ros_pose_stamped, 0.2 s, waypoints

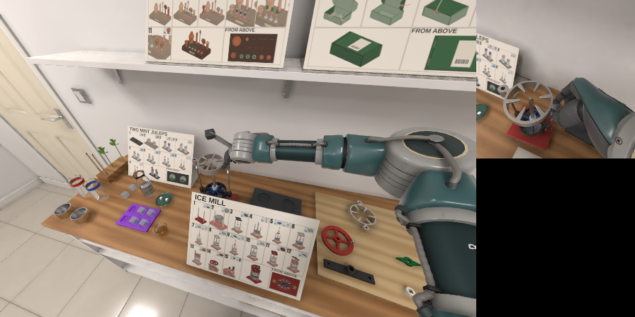R 570 183 293, -1 42 -91, 100 2 0, 0, tips 15 36 124, 16 57 125, 6 45 62, -10 43 56, -22 42 51. Base. Head 14 40. Camera 137 20 714, 74 19 -65, 25 -97 0
pose: {position: {x: 0.5696, y: 0.1830, z: 0.2930}, orientation: {x: -0.684, y: -0.698, z: -0.149, w: 0.152}}
gripper: {position: 0.0000}
thumb: {thumb_x: 0.0155, thumb_y: 0.0361, thumb_z: 0.1237}
index: {index_x: 0.0160, index_y: 0.0565, index_z: 0.1250}
middle: {middle_x: 0.0065, middle_y: 0.0451, middle_z: 0.0622}
ring: {ring_x: -0.0101, ring_y: 0.0433, ring_z: 0.0557}
little: {little_x: -0.0219, little_y: 0.0420, little_z: 0.0507}
base: {forward: 0.0000, left: 0.0000, turn_left: 0.000}
head: {pan: 0.250, tilt: 0.701}

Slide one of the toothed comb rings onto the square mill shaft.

pose: {position: {x: 0.5697, y: 0.1825, z: 0.2937}, orientation: {x: -0.683, y: -0.698, z: -0.151, w: 0.154}}
thumb: {thumb_x: 0.0210, thumb_y: 0.0685, thumb_z: 0.1077}
index: {index_x: 0.0229, index_y: 0.0259, index_z: 0.1081}
middle: {middle_x: 0.0064, middle_y: 0.0452, middle_z: 0.0625}
ring: {ring_x: -0.0104, ring_y: 0.0431, ring_z: 0.0554}
little: {little_x: -0.0215, little_y: 0.0417, little_z: 0.0508}
